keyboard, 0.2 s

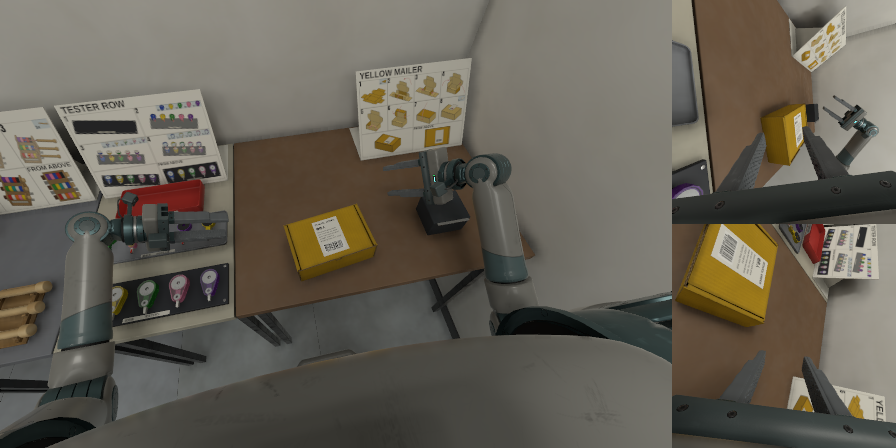R 156 585 508, -61 64 46, -24 -71 67, 60. L -300 607 371, 85 42 31, 39 -91 15, 60. Base. Head -12 58. Camera 763, 0 85 53, 100 0 0

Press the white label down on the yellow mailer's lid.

esc
